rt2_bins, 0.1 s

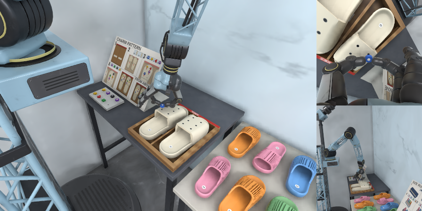R 467 -94 887, -8 13 -99, -68 72 15, 14, tips 0 -21 158, 30 100 173, 0 17 160, -30 106 171. Camera -1 -584 1399, 53 59 -61, 75 -67 1

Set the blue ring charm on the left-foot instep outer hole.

0 128 128 126 127 129 127 255 128 128 128 128 128 128 128 128 128 128 128 128
